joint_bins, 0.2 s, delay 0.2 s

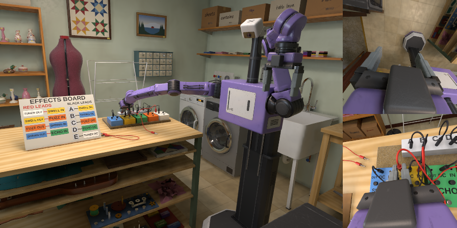R joints 95 22 -59 42 30 -37 63, 539 -794 971, 7 -76 -64, -100 -10 0, 12. L joints 170 -20 -47 93 59 -115 -6, 383 394 1304, 0 0 -100, 0 -100 0, 94. Torso joints 774. Base. Camera 1085 863 1413, -50 -83 -26, -86 50 3

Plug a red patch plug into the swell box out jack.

114 138 127 100 131 107 153 0 128 128 128 128 128 128 129 255 128 128 128 128
